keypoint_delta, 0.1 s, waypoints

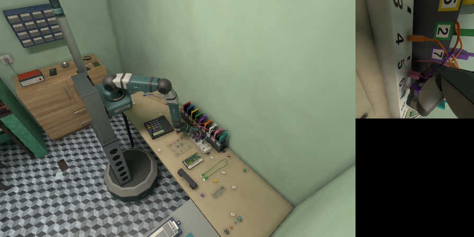R 198 1203 902, 50 62 -60, 76 1 64, 3, tips 18 36 106, 18 62 108, 6 45 63. Base. Camera 1249, 1 73 69, 100 -1 0

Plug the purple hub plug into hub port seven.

R499501500506499503499499497t503523484i505478485m500500500 B500500500
